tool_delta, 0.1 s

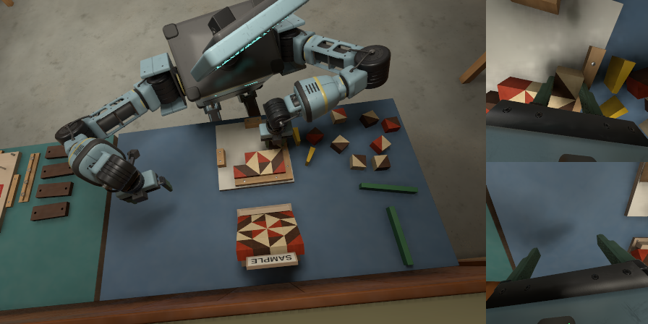R -366 766 221, 0 100 1, 95 0 32, 110. L 43 883 444, -1 100 0, 100 1 9, 47. Base. Camera 937, -8 92 39, 100 9 0

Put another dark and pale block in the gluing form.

R499500500 L499501500500500500515
